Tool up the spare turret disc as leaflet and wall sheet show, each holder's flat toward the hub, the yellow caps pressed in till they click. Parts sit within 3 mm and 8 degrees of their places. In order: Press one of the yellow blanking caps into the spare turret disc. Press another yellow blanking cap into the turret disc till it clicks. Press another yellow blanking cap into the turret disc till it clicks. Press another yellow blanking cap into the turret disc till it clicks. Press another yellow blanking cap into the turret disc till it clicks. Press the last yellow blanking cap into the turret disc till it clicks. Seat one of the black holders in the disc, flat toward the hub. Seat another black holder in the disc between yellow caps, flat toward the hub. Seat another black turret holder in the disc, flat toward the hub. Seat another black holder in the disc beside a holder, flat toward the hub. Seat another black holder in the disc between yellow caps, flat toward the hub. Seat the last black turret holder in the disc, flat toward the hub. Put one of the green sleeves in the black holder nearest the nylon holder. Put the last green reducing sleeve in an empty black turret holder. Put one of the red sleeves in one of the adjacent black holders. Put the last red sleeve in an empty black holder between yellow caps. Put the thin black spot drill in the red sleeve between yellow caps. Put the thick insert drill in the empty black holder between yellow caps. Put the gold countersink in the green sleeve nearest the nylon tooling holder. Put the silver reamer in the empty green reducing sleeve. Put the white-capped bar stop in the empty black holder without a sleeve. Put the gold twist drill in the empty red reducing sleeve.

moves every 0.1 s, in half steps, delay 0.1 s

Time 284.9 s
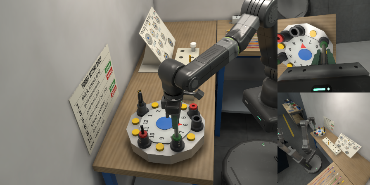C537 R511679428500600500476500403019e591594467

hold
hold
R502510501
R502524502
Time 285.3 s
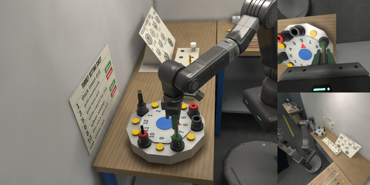C537 R511679428500600500476499403019e591595467

R502532502
R500530502
R503526503
R503520503
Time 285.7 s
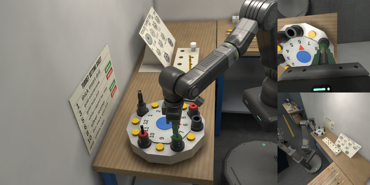C537 R511687428500600499476499403019e589596466

hold
R500504502
hold
hold
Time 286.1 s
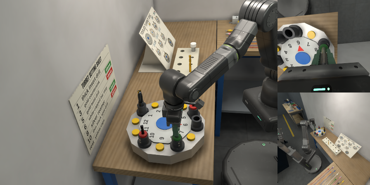C537 R511688428500600499476499403019e589596466

R502504502500500500512
hold
hold
R502502502
R500500502
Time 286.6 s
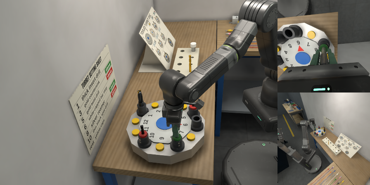C537 R511689428500600500476500403031e589597466

R500492502
R503480503
R503466503
R502450502
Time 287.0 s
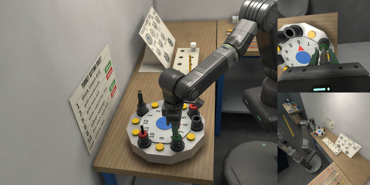C537 R511685428500600500476500403031e590595467

R500440502
R502434502
R504434507
R509432531
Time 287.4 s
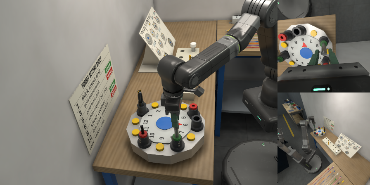C537 R511669429500600500476499403031e592593469

R513434558500500500523
R521454583
R526480597
R528498602
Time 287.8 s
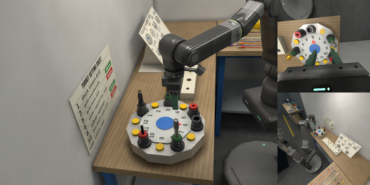C537 R515661444500600499476499403054e600586479

R526506603
R526512603
R528514602
R528514602
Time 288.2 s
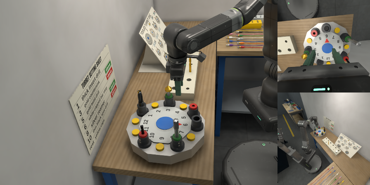C537 R521665470500600499476499403054e607581490

R528514602
R526514603
R525514601
R527516600
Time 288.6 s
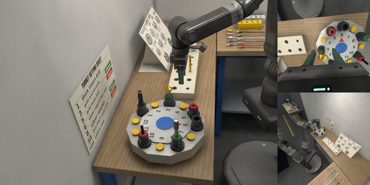C537 R526668490500600499476499403054e613578498

R527516600
R527514600
R525514601
R525516601
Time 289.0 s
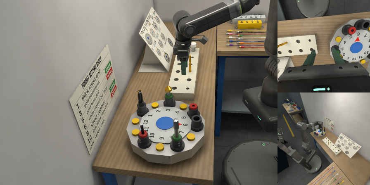C537 R532671512500600499476499403054e617577503

R525516601
R525514601
R527516600
R527516600
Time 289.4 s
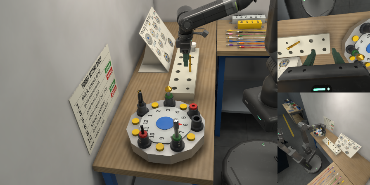C537 R538676537500600499476499403054e617577509

R525516601
R525516601
R525516601
R525514601
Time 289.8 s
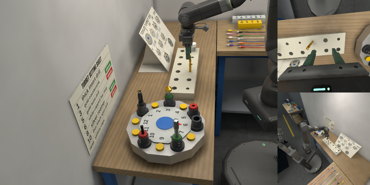C537 R543679557500600499476499403054e614578515

R523514601
R525516601
R525516599
R525516599
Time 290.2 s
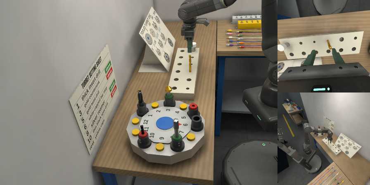C537 R548683579500600499476499403054e609581525

R525516599
R525516599
R525516599
R527516599
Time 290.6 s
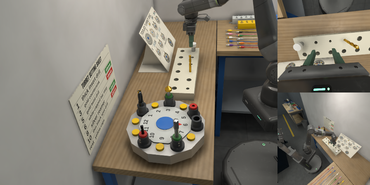C537 R554687605500600499476499403054e604586537

R526518597502500500500
R523524589
R520530578
R516532554
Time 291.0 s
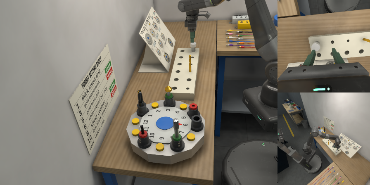C537 R559693623500600499476499403054e601592551

R511532530
R505518511
R500506502
hold
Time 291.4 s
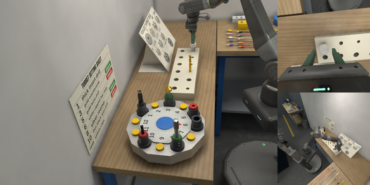C537 R560697626500600500476500403054e600595554

R502498498
hold
hold
R501498496
R501498494
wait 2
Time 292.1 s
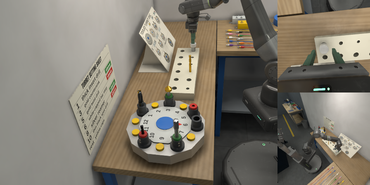C537 R560697626500600500476500403054e600595554

R502498498
hold
R502504498
R502520500
R502532500
R500532500
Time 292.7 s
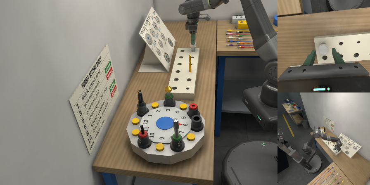C537 R560700626500600499476500403054e599596555

R502524498502500500466
R502514498
R502504498
hold
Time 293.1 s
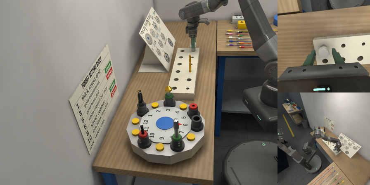C537 R560704626500600500476500403054e598597556

hold
hold
hold
hold
R502482498
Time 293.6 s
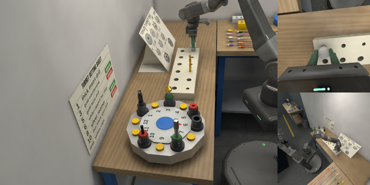C537 R560704626501600500476500403035e598597556

R502464498
R500444498
R501432496
R499414486498500500500
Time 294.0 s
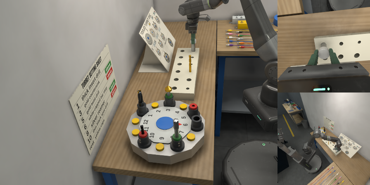C537 R560692625500600500476500403035e600594553

R498406472
R495412450498500502500
R492426428496500501500
R490440414
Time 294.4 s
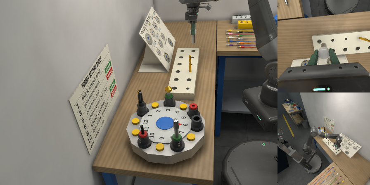C537 R558674613500600498476498403035e606587542

R487454407496500501500
R487466400
R487476398496500501500
R486482396496500501500
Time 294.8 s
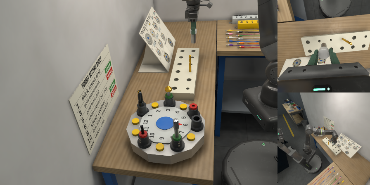C537 R555668594499600496476496403035e613581529

R486486396496500501500
R486490394496500501500
R486494394496500501500
R486496394496500501500
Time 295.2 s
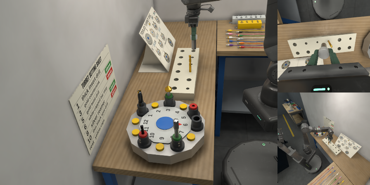C537 R551667568499600494476494403035e619577518

R486498394496500501500
R486500394496500501500
R486500396496500501500
R486502396496500501500
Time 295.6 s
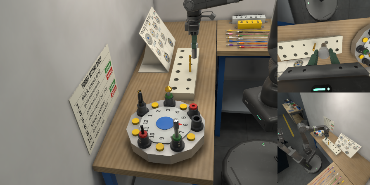C537 R549667548499600492476492403035e625575511

R486502394496500501500
R486502394494500501500
R486502394
R484500397497500503500
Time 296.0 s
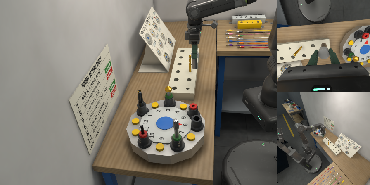C537 R545668525498599489476489404035e629575507

R484500397497500503500
R486502396496500501500
R486502394496500501500
R484502395494500501500
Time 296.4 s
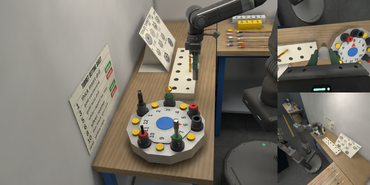C537 R542669502497599487476487404035e629575504

R484502395
R484502397496500501500
R484502397496500501500
R484502397494500501500
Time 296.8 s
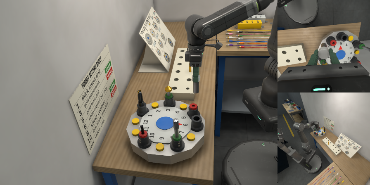C537 R539670479497599485476485404035e625575500

R484506397
R486512405496500501500
R489520416496500501500
R490524441
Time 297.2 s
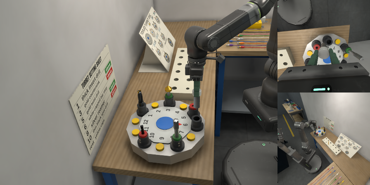C537 R536673458496598483476482405035e619577494

R494526466
R497518486
hold
hold
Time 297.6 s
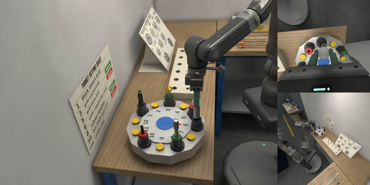C537 R535677454496598482476482405035e616578491

R502496502
hold
hold
R501496504
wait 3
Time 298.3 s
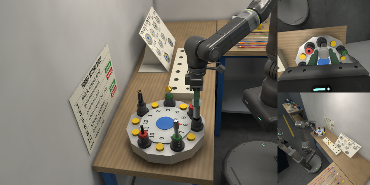C537 R535677454496598482476482405035e616578491

R502506502
R503514503498498500500
R503510505
R504502507
R504498507
